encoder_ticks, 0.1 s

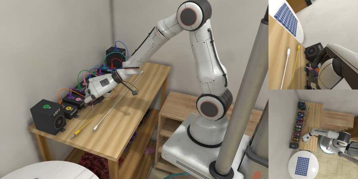R joints -1 17 126 -67 -50 23, 622 173 920, 53 13 -84, 18 95 26, 0, tips 24 53 154, 26 78 156, 9 64 89, -14 61 79, -31 59 72. Torso joints 503. Base. Camera -112 773 1620, 50 -67 -55, -80 -60 1
2038,2242,3479,1286,1484,2308,0,24,53,154,26,78,156,9,64,89,-14,61,79,-31,59,72,503,0,0,2048

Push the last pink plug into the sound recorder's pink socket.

2032,2272,3448,1390,1484,2091,0,28,73,143,30,61,146,9,64,89,-14,60,79,-30,59,73,503,0,0,2048
